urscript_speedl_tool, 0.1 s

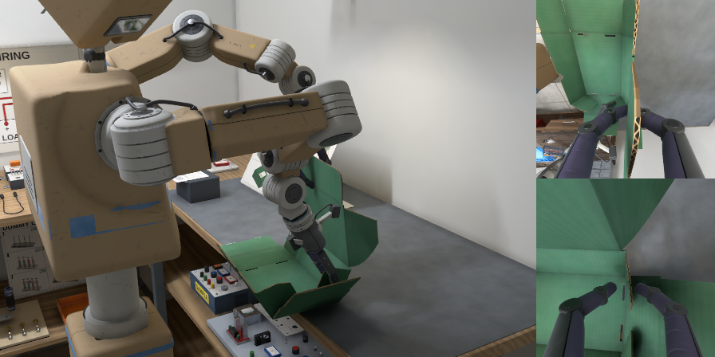R 113 581 1140, 39 90 22, 38 6 -92, 26, tips 0 -21 146, 0 21 147. L 92 427 1295, 13 96 -27, 90 0 44, 0, tips 0 11 144, 0 -2 144. Base. Camera 659, -1 30 95, 100 2 0

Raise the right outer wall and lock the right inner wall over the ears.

speedl(in_tool([-0.003, 0.001, 0.005, 0.00, 0.00, 0.00]), a=5) # right
rq_move(202) # right
set_thumb([0.000, 0.000, 0.000]) # right
set_index([0.000, 0.000, 0.000]) # right
speedl(in_tool([0.000, 0.000, 0.000, 0.00, 0.00, 0.00]), a=5) # left
rq_move(255) # left
set_thumb([0.000, 0.000, 0.000]) # left
set_index([0.000, 0.000, 0.000]) # left
set_base([0.000, 0.000, 0.00])
